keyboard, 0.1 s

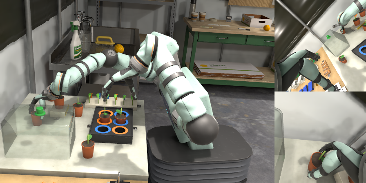R -398 656 1196, -22 94 -27, -77 0 64, 64, tips 13 1 105, 18 77 106, 3 77 105. L -29 427 930, 0 100 0, 99 0 12, 81, tips 13 10 103, 18 -89 104, 3 -90 105. Base. Camera 704, 3 40 92, 100 -7 0

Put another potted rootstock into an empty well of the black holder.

R> x2 index 0 -2 0 middle 0 -3 0
